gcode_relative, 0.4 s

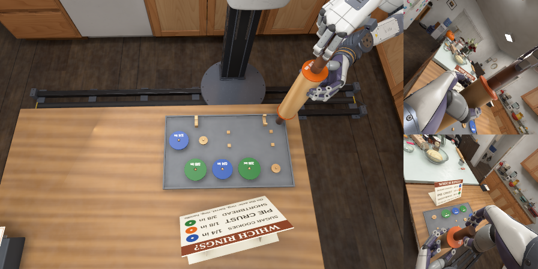R 548 59 420, 0 1 -100, 59 -81 -1, 23, tips 14 27 124, 25 65 125, 6 65 125, -10 42 56, -22 41 51. L 548 63 286, 17 -99 0, -99 -17 -1, 52, tips 16 -14 124, 25 -81 126, 7 -82 125, -10 -43 56, -22 -42 51. Base. Camera 920 -243 880, -35 1 -94, 3 100 0

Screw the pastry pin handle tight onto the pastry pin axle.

T1 G91 G1 X0.5 Y-0.7 Z0.1 A-0.1 B-0.1 C20.0 S37.0
T1 M100 (thumb) -0.2 -6.8 0.0
T1 M100 (index) 0.5 6.0 0.1
T1 M100 (middle) 0.0 5.2 0.1
T1 M100 (ring) 0.2 -1.2 6.1
T1 M100 (little) 0.6 -3.2 4.2
T2 G91 G1 X0.0 Y0.0 Z0.0 A0.0 B0.0 C0.0 S37.9
